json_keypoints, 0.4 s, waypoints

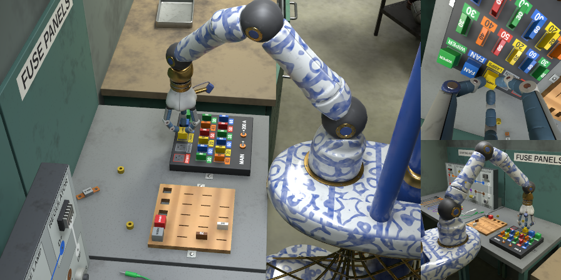R 505 -106 74, -1 1 -100, -12 99 1, 20, tips 0 -18 145, 16 9 145, -16 9 144. Base. Camera 181 1155 1212, 14 -72 -68, -98 -20 1
{"arm": {"points": [506.6, -107.2, 194.4, 507.5, -126.6, 74.2, 502.8, -86.4, 74.5], "thumb": [0.0, -18.4, 144.7], "index": [15.6, 8.6, 144.6], "middle": [-16.1, 9.1, 144.3]}, "base": [0.0, 0.0, 0.000]}

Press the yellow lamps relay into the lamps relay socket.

{"arm": {"points": [507.5, -107.8, 198.0, 507.4, -118.7, 78.0, 504.6, -95.5, 78.1], "thumb": [0.0, -15.4, 146.2], "index": [12.1, 7.6, 146.6], "middle": [-13.2, 7.2, 146.7]}, "base": [-0.1, 0.2, 0.000]}
